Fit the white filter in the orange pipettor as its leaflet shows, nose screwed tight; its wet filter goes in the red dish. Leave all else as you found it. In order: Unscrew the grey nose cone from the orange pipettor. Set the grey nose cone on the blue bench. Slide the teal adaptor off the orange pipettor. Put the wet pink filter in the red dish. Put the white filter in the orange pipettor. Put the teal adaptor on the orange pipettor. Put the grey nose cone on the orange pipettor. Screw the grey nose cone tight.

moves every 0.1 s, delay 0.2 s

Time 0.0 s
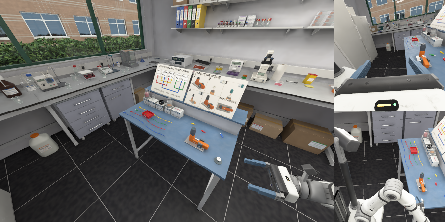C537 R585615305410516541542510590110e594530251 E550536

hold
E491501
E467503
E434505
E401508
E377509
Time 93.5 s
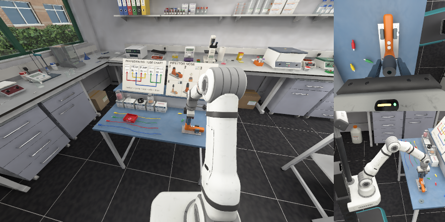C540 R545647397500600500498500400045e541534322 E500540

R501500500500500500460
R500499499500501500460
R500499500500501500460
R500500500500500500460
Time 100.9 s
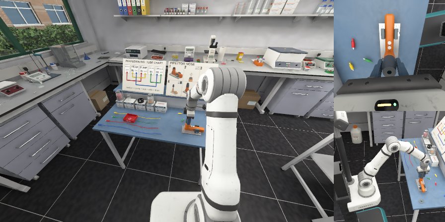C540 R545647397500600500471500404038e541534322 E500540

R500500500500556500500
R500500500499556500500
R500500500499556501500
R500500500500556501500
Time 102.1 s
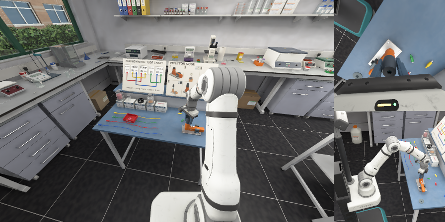C540 R545648397500600500472500596038e542534323 E500540

R501500500500555500500
R501500500500556500500
R501500500500556500500
R501500500500556500500
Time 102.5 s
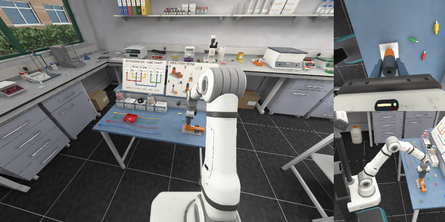C540 R545648397500600500551500586038e542535323 E500540

R501500499500556500500
R501500499500547500500
R501500499500526500500
hold
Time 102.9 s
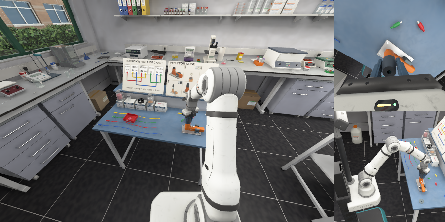C540 R545648397500600500597500525037e542534322 E500540

hold
R501500499500500500510
R501500499500500500508
hold
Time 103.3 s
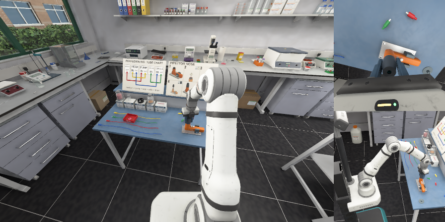C540 R545648397500600500598500518038e542534322 E500540

hold
R499500500500498500500
R499500500500481500500
R500499500500460500500
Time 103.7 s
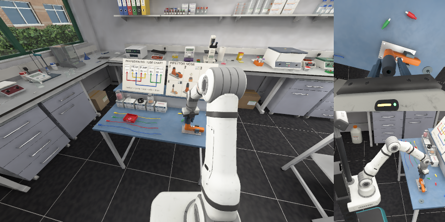C540 R545648397500600500598500519046e542534322 E500540

R500499500500447500500
R500500500500444500500
R500500500500444500500
R500500500500445500500
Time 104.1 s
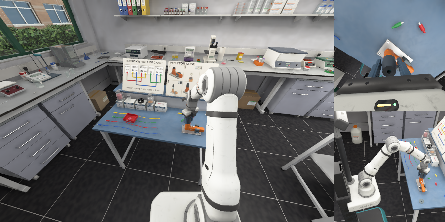C540 R545648397500600500571500570046e541534322 E500540

R500500500500445500500
R500500500500444500500
R500500500500444500500
R500500499501445500500
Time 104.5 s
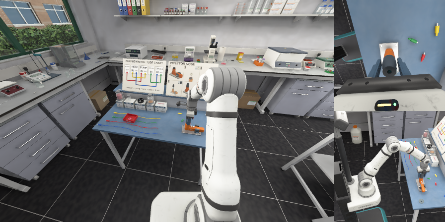C540 R545648397500600500498500600046e542535323 E500540

R500500499501445500500
R500499500500444500500
R500499501500444500500
R500500500500444500500
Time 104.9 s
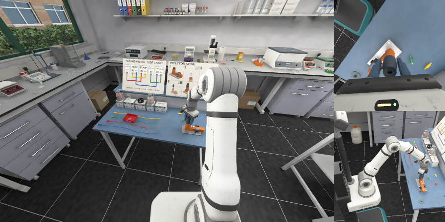C540 R545648397500600500425500567046e542534323 E500540

R501500499501445499500
R500500499501445499500
R500500500500444500500
R500500500500444500500
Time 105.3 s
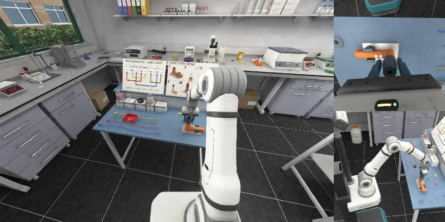C540 R545648397500600500400500491046e541534322 E500540

R500500500500445500500
R500499500500445500500
R500499500501444500500
R500500500501445500500
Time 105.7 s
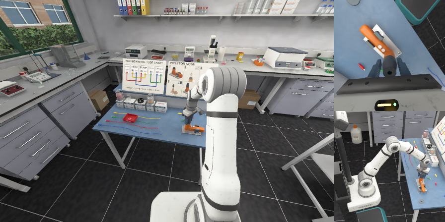C540 R545648397500600500447499415046e542535323 E500540

R500500500500463499500
R500500500500485499500
hold
R500499499500500500460
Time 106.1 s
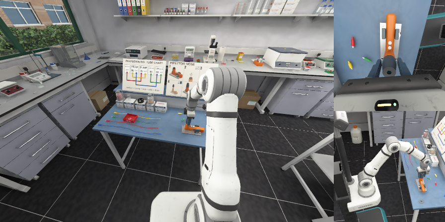C540 R545648397500600500498500400046e541535323 E500540

R500499500500500500460
R500500500500500500460
R500500500500500500460
R500500500500500500490
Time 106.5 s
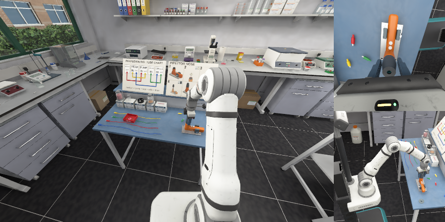C540 R545648397500600500499500400039e541534322 E500540

R500500500500500500490
R500500500500502500490
R500500500500518501500
R500500500500538501500
R500500500500550500500
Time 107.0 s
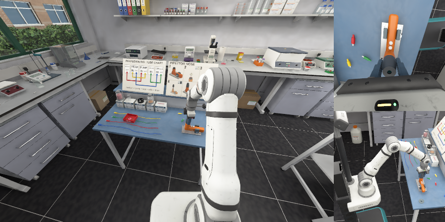C540 R545648397500600500495500400037e542535323 E500540

R500500500500553500500
R500500500500553500500
R500500500500553500500
R500500500500553501500
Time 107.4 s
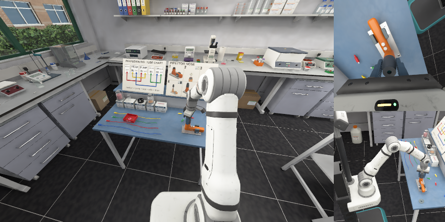C540 R545648397500600500430500428037e541534322 E500540

R500500500500553501500
R500500500499553501500
R501500500499553501500
R501500500500553501500
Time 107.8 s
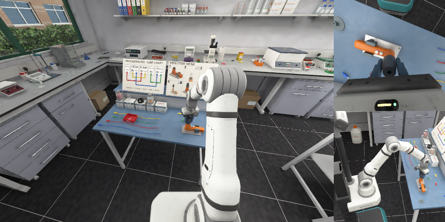C540 R545648397501600500400501508037e541534322 E500540

R501500500500553501500
R501500500500553501500
R501500500500553501500
R501500500500553501500
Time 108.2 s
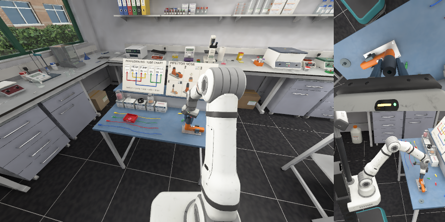C540 R545648397501600500435501576037e541534323 E500540

R501500500500553501500
R501500500500554501500
R501500500500553501500
R501500500500548501500
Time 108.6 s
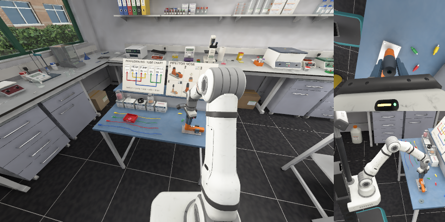C540 R545648397501600500497500600037e542535323 E500540

R501500500500542500500
R501500500500534500500
R501500500500528500500
R501500499500522500500
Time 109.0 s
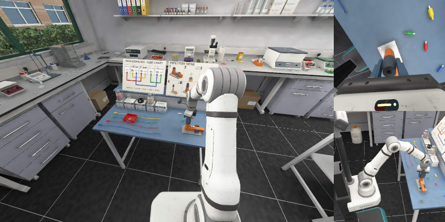C540 R545648397500600500560500580037e542535323 E500540

R501500499500517500500
R501500500500511500500
R500500500
hold
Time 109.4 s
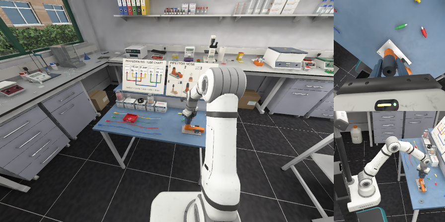C540 R545648397500600500581500559037e542535323 E500540

hold
R500500500500501500517
hold
hold
hold
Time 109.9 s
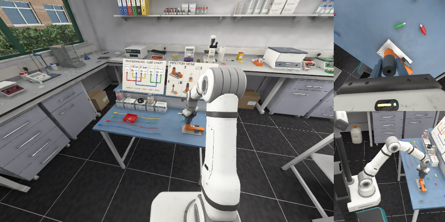C540 R545648397500600500581500559040e542535323 E500540

R500500500
hold
hold
hold
R500490500500500500516
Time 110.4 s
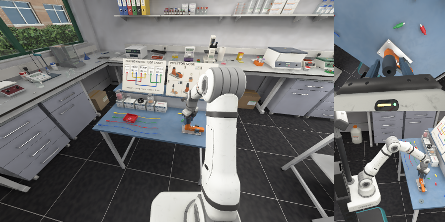C540 R545648397500600500582500558054e542535323 E500540

R500478500
R500465499503500500500
R500459497506500500500
R500462490512500500500
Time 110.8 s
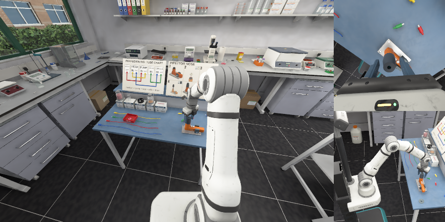C540 R545640397500600501582499558066e541531318 E500540

R500469483517500500500
R500474478518500499500
R500477477517500499500
R500484482514500500500
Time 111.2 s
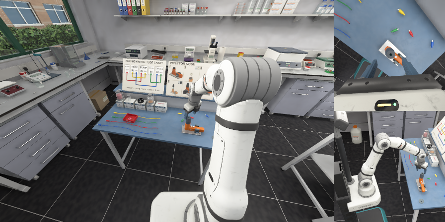C540 R545625390501597526581484556070e541521298 E500540

R500490487509500500500
R500496494504500500500
hold
hold
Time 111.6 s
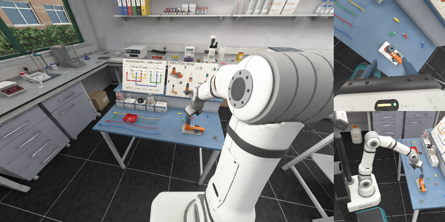C540 R544621385501593537581478554070e541517285 E500540

hold
hold
hold
hold
